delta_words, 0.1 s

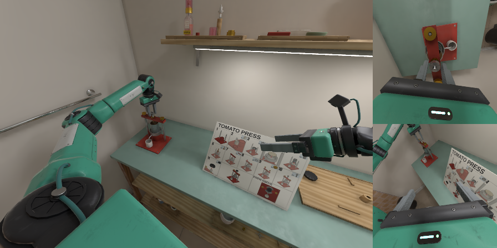R 269 272 279, -60 58 56, 78 25 57, 110. L -227 423 713, 0 100 0, -69 0 -72, 34. Base. Camera 656, 0 58 81, 100 0 0

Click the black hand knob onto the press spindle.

R right 0 L up 3 tipaway 0 open 8 B500500500
